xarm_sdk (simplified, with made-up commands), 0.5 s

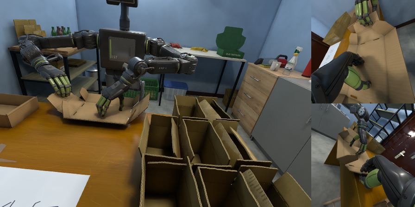R 484 -180 51, 19 32 -93, 45 82 37, 9, tips 17 44 118, 20 63 123, 4 72 124, -12 76 122, -27 78 109. L 526 37 17, 0 -1 -100, -48 88 -1, 65, tips 15 -8 124, 21 -87 126, 4 -89 125, -12 -92 122, -27 -93 108. Base. Camera 1134 191 384, -89 5 -46, 0 99 11
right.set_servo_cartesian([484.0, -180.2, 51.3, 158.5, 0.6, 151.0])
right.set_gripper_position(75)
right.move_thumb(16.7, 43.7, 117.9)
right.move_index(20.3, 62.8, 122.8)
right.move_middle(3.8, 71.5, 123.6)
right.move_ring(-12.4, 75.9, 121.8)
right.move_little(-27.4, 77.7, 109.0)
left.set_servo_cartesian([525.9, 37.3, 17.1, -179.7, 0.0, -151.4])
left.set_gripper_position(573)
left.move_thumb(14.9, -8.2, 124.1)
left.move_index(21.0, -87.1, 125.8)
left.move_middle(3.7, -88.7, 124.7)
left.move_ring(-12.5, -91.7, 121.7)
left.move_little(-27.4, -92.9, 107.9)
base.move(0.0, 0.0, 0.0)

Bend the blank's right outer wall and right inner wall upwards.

right.set_servo_cartesian([483.9, -120.0, 81.6, 163.8, 0.5, 151.1])
right.set_gripper_position(410)
right.move_thumb(14.6, 9.5, 125.5)
right.move_index(21.3, 72.1, 126.1)
right.move_middle(3.8, 70.7, 125.4)
right.move_ring(-12.4, 70.0, 121.5)
right.move_little(-27.3, 72.0, 109.0)
left.set_servo_cartesian([525.2, 38.5, 7.8, -180.0, -0.1, -151.5])
left.set_gripper_position(628)
left.move_thumb(14.9, -4.6, 124.8)
left.move_index(21.0, -90.2, 125.6)
left.move_middle(3.7, -90.3, 125.2)
left.move_ring(-12.4, -91.3, 121.7)
left.move_little(-27.7, -93.2, 108.0)
base.move(-0.1, 0.0, 0.0)
